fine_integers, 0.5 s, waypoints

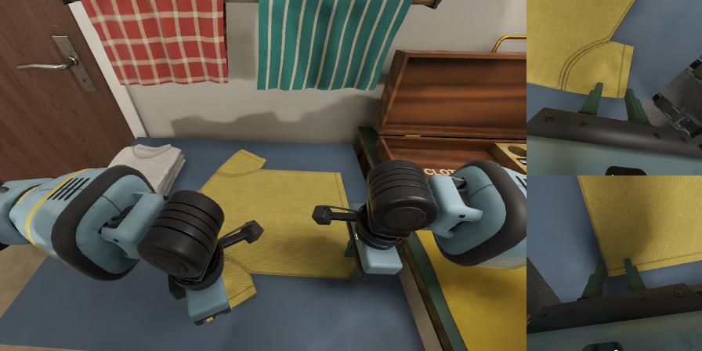R 407 -162 810, -1 -1 -100, 100 0 -1, 36. L 336 96 817, -1 0 -100, -91 -41 0, 40. Base. Head 3 46. Camera 217 4 1241, 70 4 -72, 5 -100 0
40673,-16194,80997,22200,22195,-149,3551,33568,9620,81681,26362,-17068,-114,4014,0,0,0,515,7973

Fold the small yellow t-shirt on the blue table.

40549,-16236,80446,22203,22192,-133,3566,33818,8840,80519,27401,-15413,-77,4015,3,8,0,514,7973
